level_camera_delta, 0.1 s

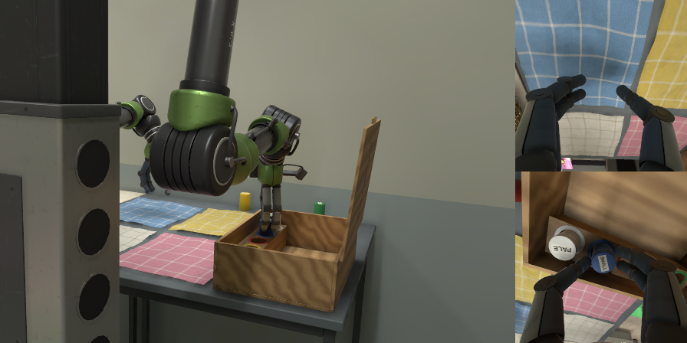R 37 305 1050, 0 100 0, 15 0 -99, 35, tips 0 -22 145, 12 30 147, -12 31 147. L -278 312 1356, 0 100 0, 93 0 -37, 44, tips 0 31 146, 12 -30 147, -12 -30 147. Base. Camera 1200, 1 18 98, 100 -5 0

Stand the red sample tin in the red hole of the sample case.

R500495500500500500499t500500500i500500500m500500500 L500500500500500500501i500499500m500499500 B500500500
